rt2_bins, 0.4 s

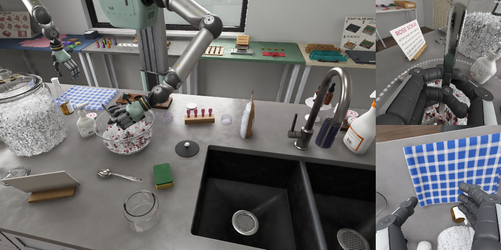R 397 -241 1058, 0 0 -100, -22 98 0, 78, tips 0 -50 145, 23 46 147, 0 46 147, -23 47 147. L 640 319 1052, 73 -57 -37, -62 -79 0, 0, tips 0 23 138, 23 24 115, 0 23 82, -23 26 110. Base. Camera 1113 936 1597, -69 -38 -62, -47 88 -3

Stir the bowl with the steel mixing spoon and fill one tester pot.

0 128 128 128 128 128 128 96 128 128 128 128 128 128 128 128 128 128 128 128 103 81 129 127 127 170 255 128 128 128 128 128 128 128 128 128 128 128 128 128 128 128
